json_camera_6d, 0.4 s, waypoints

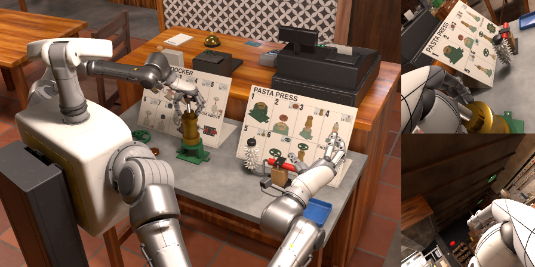R 288 34 1211, 9 -58 81, 87 -35 -35, 104, tips 9 -10 133, 25 112 135, 7 113 135, -11 113 131. L -47 -84 1837, 4 83 56, -99 10 -7, 49, tips 13 -18 133, 26 -83 135, 7 -83 135, -11 -43 71. Base. Camera 1174, -6 -82 -56
{"right": {"position": [0.288, 0.034, 1.211], "rotation": [-0.487, -0.735, -0.471, 0.868, -0.351, -0.351], "gripper": 0.104, "thumb": [0.009, -0.010, 0.133], "index": [0.025, 0.112, 0.135], "middle": [0.007, 0.113, 0.135], "ring": [-0.011, 0.113, 0.131]}, "left": {"position": [-0.047, -0.084, 1.837], "rotation": [0.111, 0.551, -0.827, -0.993, 0.095, -0.070], "gripper": 0.049, "thumb": [0.013, -0.018, 0.133], "index": [0.026, -0.083, 0.135], "middle": [0.007, -0.083, 0.135], "ring": [-0.011, -0.043, 0.071]}, "base": [0.000, 0.000, 0.000]}

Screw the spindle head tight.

{"right": {"position": [0.288, 0.034, 1.211], "rotation": [-0.488, -0.734, -0.472, 0.868, -0.351, -0.352], "gripper": 0.104, "thumb": [0.009, -0.010, 0.133], "index": [0.025, 0.112, 0.135], "middle": [0.007, 0.113, 0.135], "ring": [-0.011, 0.113, 0.131]}, "left": {"position": [-0.046, -0.084, 1.837], "rotation": [0.806, 0.289, -0.516, -0.588, 0.484, -0.648], "gripper": 0.049, "thumb": [0.013, -0.018, 0.133], "index": [0.026, -0.083, 0.135], "middle": [0.007, -0.084, 0.135], "ring": [-0.011, -0.043, 0.071]}, "base": [0.000, 0.000, 0.000]}
